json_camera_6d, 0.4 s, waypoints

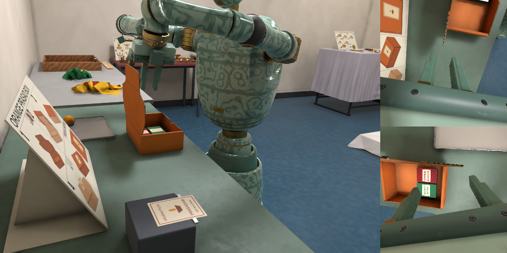R -216 -181 1136, -23 97 6, -65 -19 74, 88. L -117 -118 833, -19 85 49, 92 -1 38, 24. Base. Camera 428, 4 -94 -34
{"right": {"position": [-0.216, -0.181, 1.136], "rotation": [-0.726, -0.132, -0.675, -0.648, -0.195, 0.736], "gripper": 0.088}, "left": {"position": [-0.117, -0.118, 0.833], "rotation": [-0.332, -0.529, 0.781, 0.923, -0.012, 0.384], "gripper": 0.024}, "base": [0.000, 0.000, 0.000]}

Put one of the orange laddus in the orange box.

{"right": {"position": [-0.313, -0.207, 1.131], "rotation": [-0.694, -0.157, -0.703, -0.688, -0.146, 0.711], "gripper": 0.088}, "left": {"position": [-0.117, -0.118, 0.833], "rotation": [-0.332, -0.529, 0.781, 0.923, -0.012, 0.384], "gripper": 0.024}, "base": [0.000, 0.000, 0.000]}
